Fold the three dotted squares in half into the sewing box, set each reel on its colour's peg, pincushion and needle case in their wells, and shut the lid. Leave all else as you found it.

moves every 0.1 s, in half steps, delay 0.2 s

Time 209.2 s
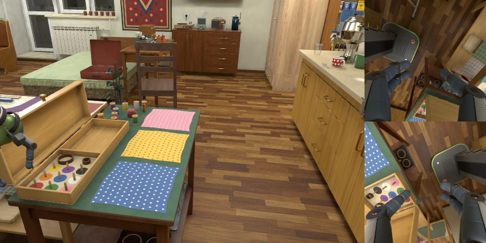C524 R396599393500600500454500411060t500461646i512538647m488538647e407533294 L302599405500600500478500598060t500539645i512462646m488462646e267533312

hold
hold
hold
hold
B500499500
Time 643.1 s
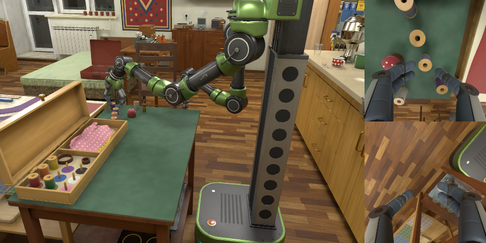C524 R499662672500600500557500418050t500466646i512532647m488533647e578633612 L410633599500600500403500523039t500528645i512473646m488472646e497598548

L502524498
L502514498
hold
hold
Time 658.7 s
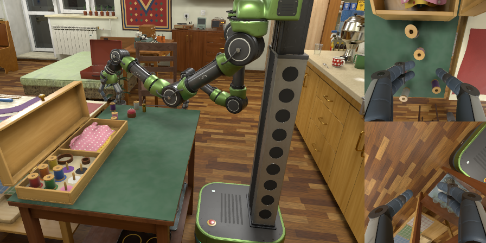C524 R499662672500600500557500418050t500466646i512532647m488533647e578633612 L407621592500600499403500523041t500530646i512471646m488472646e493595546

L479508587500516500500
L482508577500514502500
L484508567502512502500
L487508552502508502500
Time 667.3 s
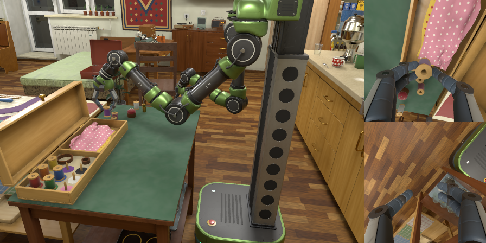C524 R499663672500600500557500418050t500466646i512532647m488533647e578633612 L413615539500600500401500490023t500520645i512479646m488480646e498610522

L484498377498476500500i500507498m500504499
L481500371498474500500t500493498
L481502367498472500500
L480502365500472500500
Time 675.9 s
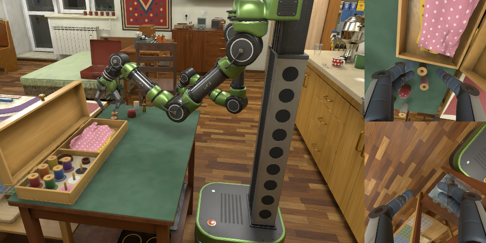C524 R499663672500600500557500418050t500466646i512532647m488533647e578633612 L413621560500600499400500503042t500530646i512472647m488471647e499609530

L499514585500516502500
L499514567502512500500
L501516550502508500500
L500518534
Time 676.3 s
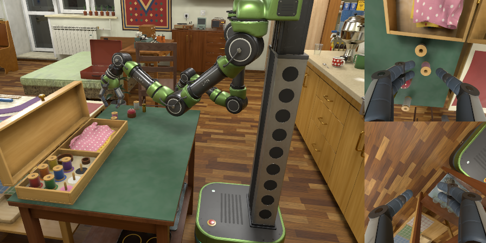C524 R499663672500600500557500418050t500466646i512532647m488533647e578633612 L412624576500600499401500514042t500530646i512471647m488471647e498606537

L501522524
L500524514
L501528508
L501532504
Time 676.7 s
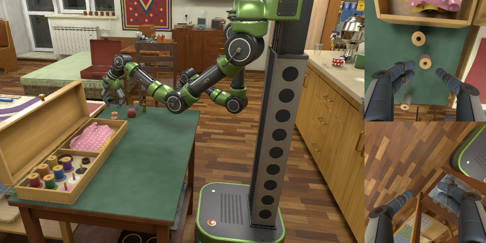C524 R499663672500600500557500418050t500466646i512532647m488533647e578633612 L412628583500600500401501516042t500530646i512471647m488471647e498604540

L502534502
L502536500
L502534498
L502530498
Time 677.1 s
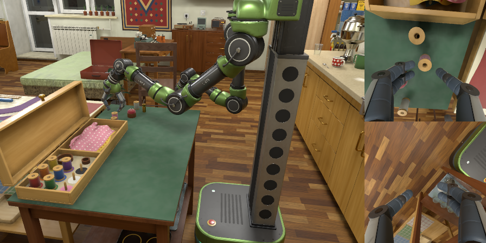C524 R499663672500600500557500418050t500466646i512532647m488533647e578633612 L412633584500600500401500516042t500530646i512471647m488471647e500606540

L502524498
L502516498
hold
hold
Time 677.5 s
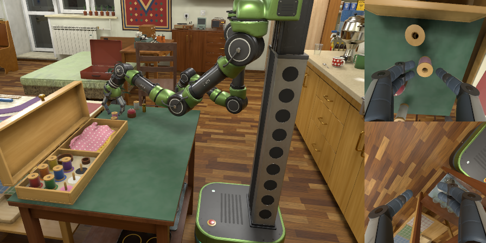C524 R499663672500600500557500418050t500466646i512532647m488533647e578633612 L412638584500600500401500516042t500530646i512471647m488471647e501607539

L502498500
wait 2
Lt500494500i500505500m500506500
L502498498
Lt500494500i500505500m500506500
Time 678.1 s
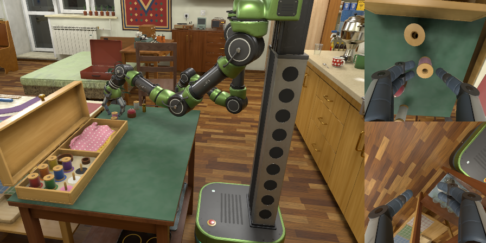C524 R499663672500600500557500418050t500466646i512532647m488533647e578633612 L412639584500600500401500516040t500529646i512472647m488472647e501607539

Lt500494500i500505500m500506500
Lt500494500i500505500m500506500
Lt500494500i500505500m500506500
Lt500500499i500501500m500506500
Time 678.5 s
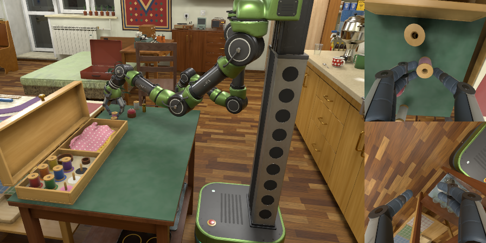C524 R499663672500600500557500418050t500466646i512532647m488533647e578633612 L412639584500600500401500516026t500522646i512478647m488480647e501607539

Lt500497499i500502499m500502499
Lt500493497i500505498m500504498
Lt500488497i500507498m500505498
Lt500490497m500506498
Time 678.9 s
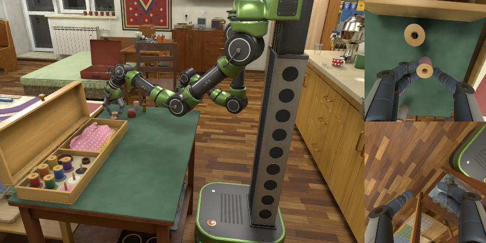C524 R499663672500600500557500418050t500466646i512532647m488533647e578633612 L412639584500600500401500516025t500522646i512478647m488482647e501607539

Li500508498
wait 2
L502484498
L502470498
L502452498
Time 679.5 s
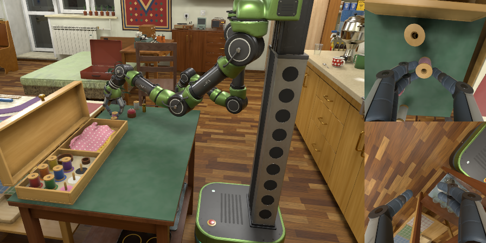C524 R499663672500600500557500418050t500466646i512532647m488533647e578633612 L412639584500600500401500516023t500520645i512478647m488482647e501607539

L503444496
L503442496
L505448493
L505460489
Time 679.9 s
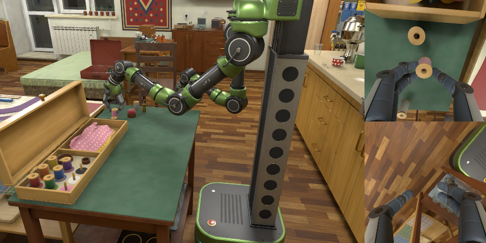C524 R499663672500600500557500418050t500466646i512532647m488533647e578633612 L412632584500600500401500516023t500520645i512478647m488482647e500606540

L505468479500498500500
L506474465500494500500
L506476451500490500500
L507478432500488500500
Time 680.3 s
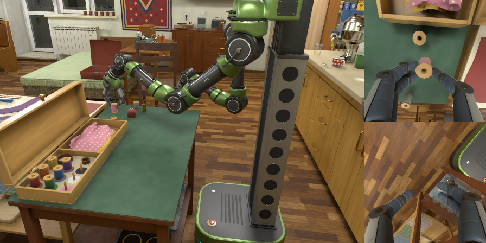C524 R499663672500600500557500418050t500466646i512532647m488533647e578633612 L413625581500600500401500516023t500520645i512478647m488482647e498605540

L508478420500486500500
L510480406500484500500
L509480398500482500500
L510482388500480498500
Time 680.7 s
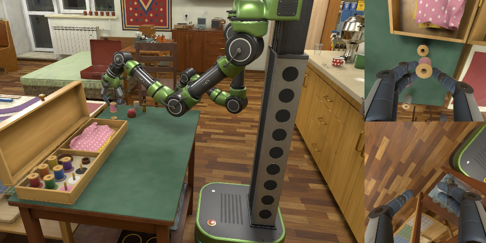C524 R499663672500600500557500418050t500466646i512532647m488533647e578633612 L413621572500600500400500510023t500520645i512478647m488482647e499607536

L509484382500478498500
L508484374498476498500
L507486370498476500500
L507486368498476500500
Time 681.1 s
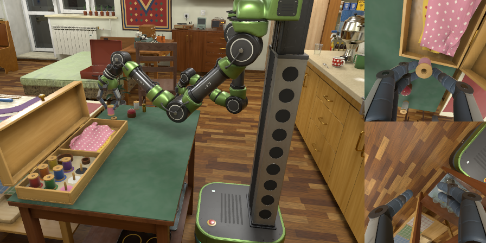C524 R499663672500600500557500418050t500466646i512532647m488533647e578633612 L415618554500600500400500498023t500520645i512478647m488482647e499610529

L507490368500476500500
L505492370500476500500
L502492373500476500500
L500494379498478500500
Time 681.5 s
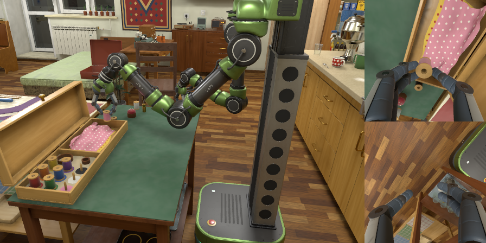C524 R499663672500600500557500418050t500466646i512532647m488533647e578633612 L415616529500600500402500482023t500520645i512478647m488482647e500613517

L499496383498478498500
L497498387498480500500
L495498388500480500500
L493498384500478500500
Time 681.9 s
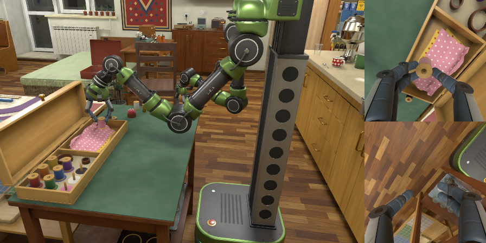C524 R499662672500600500557500418050t500466646i512532647m488533647e578633612 L415615509500600500405500469023t500520645i512478647m488482647e499613509

L492500380500476500500
L492500374498476500500
L491500372498476500500
L491500370498476500500
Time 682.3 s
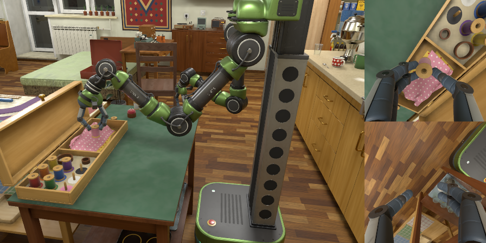C524 R499662672500600500557500418050t500466646i512532647m488533647e578633612 L414616489500600500410501457023t500520645i512478647m488482647e498612501

L491502370500474500500
L492502374500476500500
L490504378498476502500i500510497m500507497
L491502384498478502500t500490497m500508497
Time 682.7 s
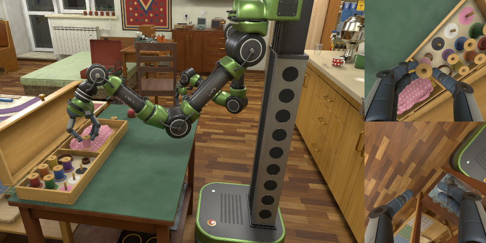C524 R499662672500600500557500418050t500466646i512532647m488533647e578633612 L412616467501600500417501445023t500520645i512478647m488482647e495608491

L492504392498480502500t500489497i500511497m500509497
L493502402498484500500
L493504414498486500500
L495504430500490500500t500489496
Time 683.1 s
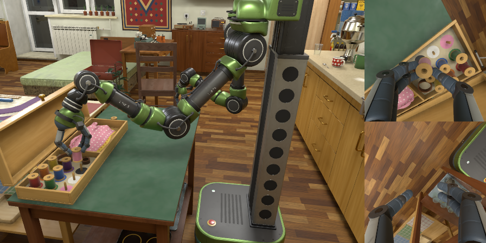C524 R499662672500600500557501418050t500466646i512532647m488533647e578633612 L410617450500600500424500435022t500520646i512478647m488483646e494605485

L495506444500492500500
L493508459
L492512467
L489516477498500502500t500492498i500508498m500505499
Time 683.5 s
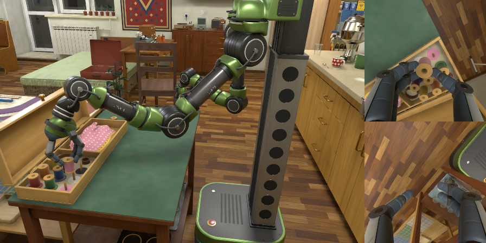C524 R499662672500600500557501418050t500466646i512532647m488533647e578633612 L409618436501600500428501430022t500520646i512478647m488483646e492600478

L488518485
L493520493i500509497m500506498
L497518496
L502512500
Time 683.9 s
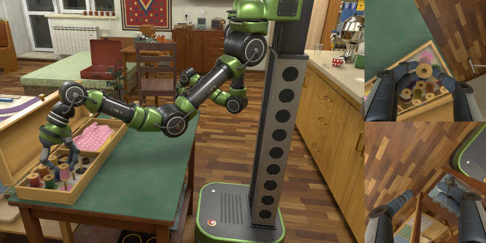C524 R499662672500600500557501418050t500466646i512532647m488533647e578633612 L406621432500600500429500430023t500520646i512478647m488483647e491599476

hold
hold
hold
hold
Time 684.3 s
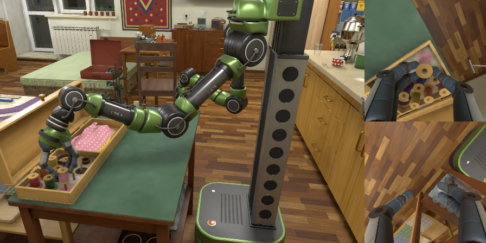C524 R499662672500600500557501418050t500466646i512532647m488533647e578633612 L406624431500600500429500430022t500520646i512479647m488483647e492600477

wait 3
L502502502
L502508502
L502514502
L502518502
L502520502
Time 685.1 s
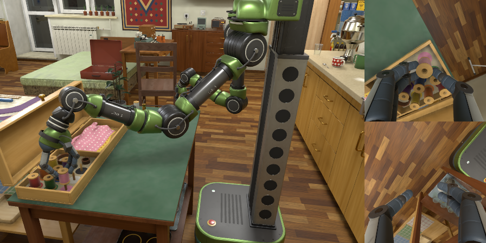C524 R499662672500600500557501418050t500466646i512532647m488533647e578633612 L406625431500600500429500430022t500520646i512479647m488483647e492601477

L502522502
L502522502
L502522502
L502518502
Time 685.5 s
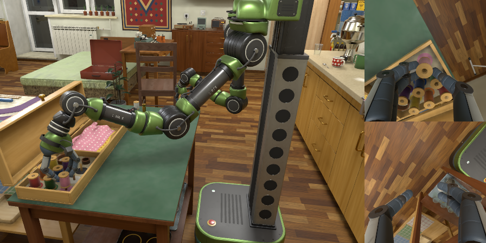C524 R499662672500600500557501418050t500466646i512532647m488533647e578633612 L406629431500600500429500430022t500520646i512479647m488483647e493602477

L502512502
L502506502
hold
hold
